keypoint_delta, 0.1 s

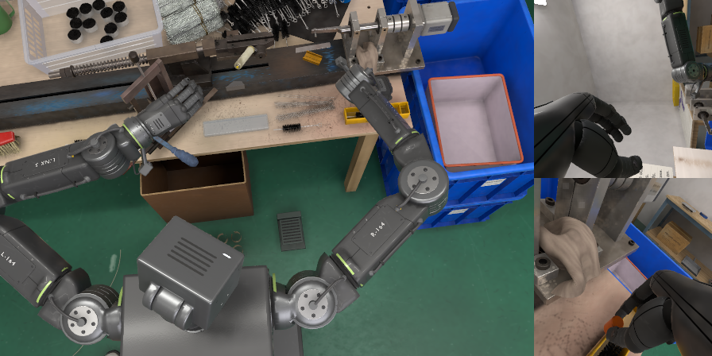R 225 1154 641, -12 98 13, 93 6 36, 4, tips 13 28 105, 13 52 106, 5 37 56, -8 35 50, -18 34 45. L -188 858 483, 32 39 86, -85 53 8, 26, tips 13 -20 104, 18 -58 105, 4 -59 105, -10 -59 102, -23 -61 92. Base. Camera 1983, -4 94 34, 100 4 0

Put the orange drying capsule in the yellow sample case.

R559493482508500507501500500t501508498i501492498m500500500r500500500l500500500 L500500500504497500497502500t499501500m500501500
